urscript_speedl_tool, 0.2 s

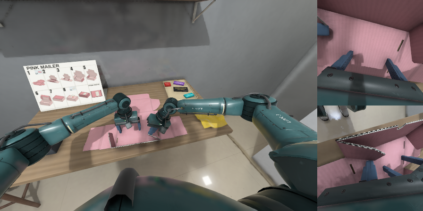R -45 492 337, -48 88 -8, -86 -48 -16, 0. L -164 501 367, 0 100 0, -98 0 -18, 96. Base. Head -14 41. Camera 516, 0 66 75, 100 0 0

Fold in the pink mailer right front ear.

speedl(in_tool([-0.182, -0.087, -0.116, 0.64, 0.00, -0.01]), a=5) # right
rq_move(254) # right
speedl(in_tool([0.000, 0.000, 0.000, 0.00, 0.00, 0.00]), a=5) # left
rq_move(32) # left
set_base([0.000, 0.000, 0.00])
set_head([0.00, 0.00])
